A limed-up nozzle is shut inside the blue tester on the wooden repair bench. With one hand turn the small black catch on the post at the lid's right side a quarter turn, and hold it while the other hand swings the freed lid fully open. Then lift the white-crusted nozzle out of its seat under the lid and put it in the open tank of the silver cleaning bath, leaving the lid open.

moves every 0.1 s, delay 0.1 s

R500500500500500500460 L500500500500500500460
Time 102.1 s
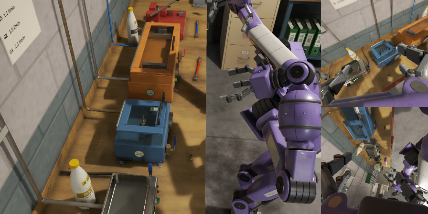C542 R564649536460573445587512453128e596664629 L555671459420550534543507590129e600699378

R496505500501500500460 L496502503498501500460
R491513500504499500460 L489504507496504500460
R483523501507498500500 L479508512492507501500
R475532501509498500500 L470512517489510501460e505490501
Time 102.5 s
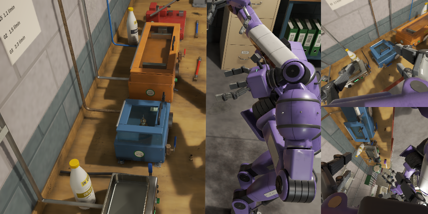C542 R560654536460576448588515455122e594666629 L551673462422552535548513587101e598698379

R470539502511497500460 L465515522487512501460e517482501
R469543502513497500460 L461516525485514502460e503477502
R467546502514497501460 L459519526483516503460e479478505
R465547502514497501469 L458523526483517503462
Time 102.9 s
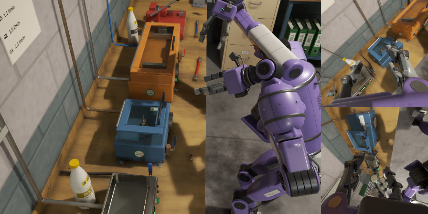C542 R547673537462584462590524463055e586671626 L534680472429559538564533570059e597689380

R464548502514497500500 L461529525482517503500
R466547502514497500500 L466534524482517503500
R467546502514497501500 L472538523482517502500
R467546502514497501500 L477543520482517502500
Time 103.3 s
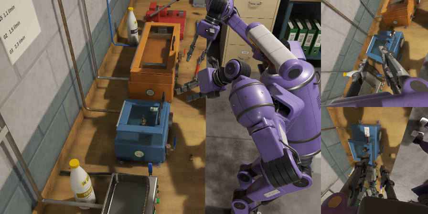C542 R533691537464590476591529472038e579676623 L520692481436567538576548544039e586683383

R468543502513497501500e482511488 L480544517483516503500
R471538501511497501500e485509489 L485539514486513502500
R475533501510498501500 L490534512488511502500e481492510
R478531501509498501500 L492533510488510502500e482493510
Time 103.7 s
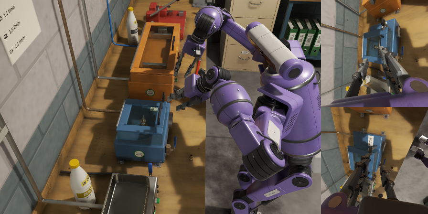C542 R518712538464593494592535483038e569682616 L512712489443575534581557511039e572679388

R478528501509498501500 L492531510489510501500
R481525502508498500500 L492526508491508501500
R486518501505499501500 L493518505494506501500
R493510500503500501500 L498510503497504500500
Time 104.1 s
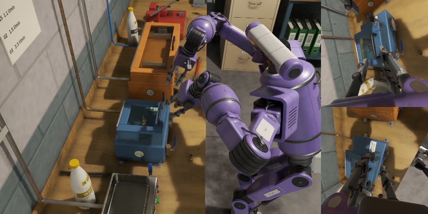C542 R510722538463593503592537490038e565686612 L508723492446578530581559493039e563679392

L501503502499501500500
hold
hold
R498501501500500500490
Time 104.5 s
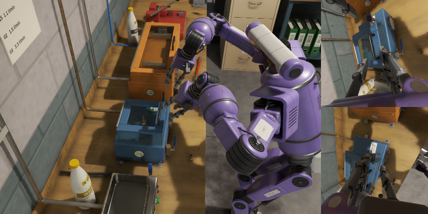C542 R510723538463593504592537490038e564686611 L508724493446579530581559492039e562680392

R495507501
R492515502
R488523503
R485527503
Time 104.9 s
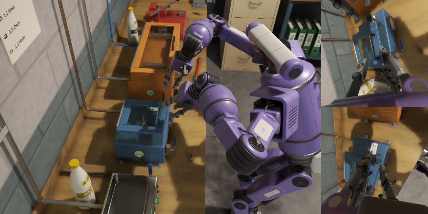C542 R507729539463593505592537490028e563689612 L508724493446578530581559492039e562680392

R486525502
R489521502
R493516501
R495513501500499500479
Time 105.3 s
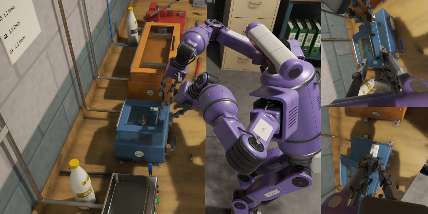C542 R501739540463593504592537490028e562695611 L508724493446579530581559492039e562680392

R497507500
R499502500
hold
hold
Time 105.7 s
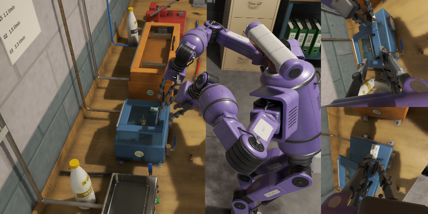C542 R501741540463593504592537491020e562696611 L508724493446579530581559492039e562680392

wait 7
R501500501500500501500
hold
L500499500
hold
hold
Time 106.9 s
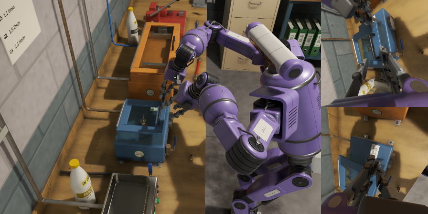C542 R501741540463593504592537491011e562696611 L508724493446579530581559492039e562680392

Le504496501
hold
Le504494501
hold
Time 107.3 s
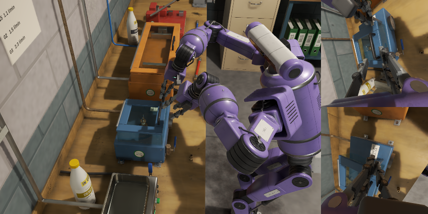C542 R501741540463593504592537491011e562696611 L508724493446578530581559492039e563679392

Le505492501
Le508488502
Le511483503
Le515476505
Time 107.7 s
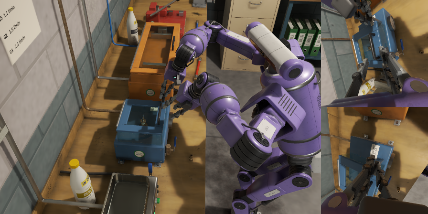C542 R501741540463593504592537491011e562696611 L508724493446579530581559492039e566674394

R500500501500498500500 L501502502500500500506e511479507
R500500501500494500500 L501505504499500500500e499492506
R500500501500488501500 L501510506499499501500e494494507
R499500502500482501500 L501514509499499501500e497482515
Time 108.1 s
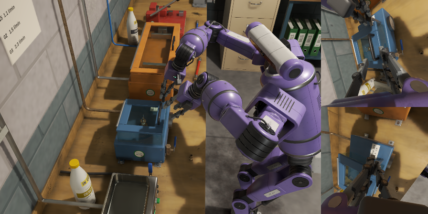C542 R501740540463593501593537499011e563697613 L508726494445579529580559492039e567667397

R498500502499477500500 L502517512498499501500
R498500502499472500500 L503519513498499501500
R498500501500470501500 L503519513499499501500
R498500501500470501500 L502518510499499501500
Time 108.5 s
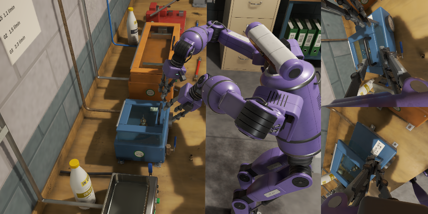C542 R500741540466593486586537536011e567700618 L509734499443578526580560492045e566654409

R497500501500470501500 L501515508499499501500e488491519
R497500501500470500500 L499512506499499501500e487499512
R497500500500470500500 L497510505e489502509
R497500500499470501500 L496509504500500502500e490503507
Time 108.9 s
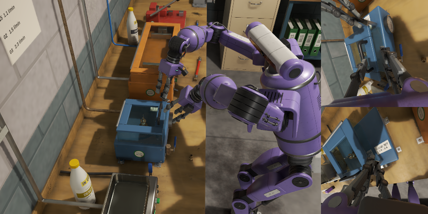C542 R499740540477593472561536570011e567703619 L509740502442578523579561492045e561651416

R497500500499470501500 L495509504500500503500e489503506
R497500499499471501500 L495509503500500503500e489505505
R498500499500474501500 L494508503501500504500e490506504
R498500499500479501500 L494508503501500504500e490507503
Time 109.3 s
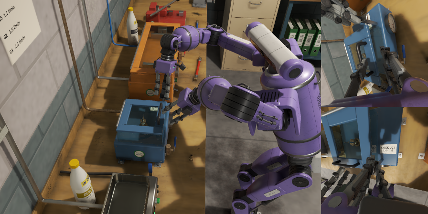C542 R498740540490593464526537589011e565705617 L507744504438575524576565492045e556653419

R498500499499484500500 L494508502500500503500e490507503
R499500499499489500500 L495506502500500503500e491507501
R499500500500494501500 L496504501
hold
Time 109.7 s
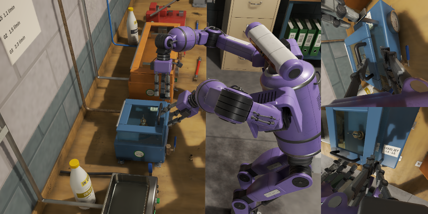C542 R498740540497593463511537592011e563706614 L505746505435572524573568493045e553655420

hold
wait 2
L497495501
L495489501
L491482501
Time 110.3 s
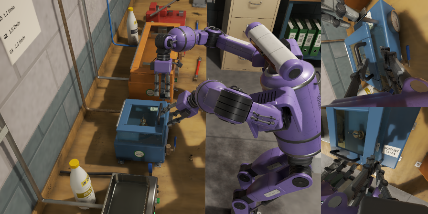C542 R498740540497593463510537592011e563706614 L504746505435572524573568493044e553656420

L488476502500500500490
L484469502
L481464503
L477463503500500499500
